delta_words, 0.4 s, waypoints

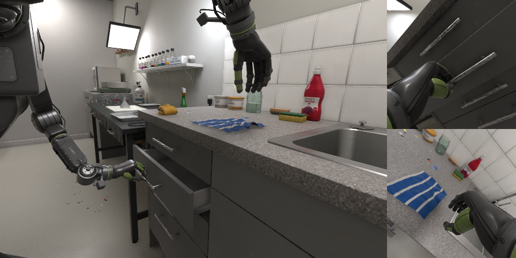R 142 5 548, 1 100 1, 69 -1 72, 38, tips 15 20 124, 21 74 125, 4 73 126, -12 74 122, -28 76 109. L -216 410 791, 58 72 39, -60 70 -40, 0, tips 16 -47 121, 22 -56 125, 5 -53 124, -13 -60 120, -27 -64 109. Base. Camera 1052, 0 22 97, 100 -2 0

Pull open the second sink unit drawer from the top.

R left 1 up 1 near 1 tipaway 0 close 1t500500500i500500501m500499500r500500500l500500500 L left 72 up 4 near 48 tipaway 0t503475485i498516493m500506496r500502499l500501500 B500500500
